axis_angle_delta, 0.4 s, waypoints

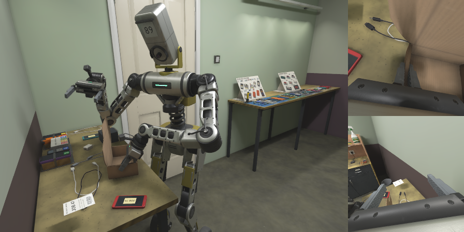R 423 -203 375, 81 51 -28, 57 -79 20, 110. L 384 -51 52, 44 -43 -79, -71 -71 0, 9. Base. Camera 892 573 523, -80 -52 -29, -53 85 -3

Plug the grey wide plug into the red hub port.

right position: 3.6 -2.8 -1.2; rotation: -0.42 0.91 0.03 11.2; gripper: 7.0
left position: -0.3 0.3 1.0; rotation: -0.59 -0.47 0.66 0.1; gripper: 4.6
base: 0.0 0.0 0.0
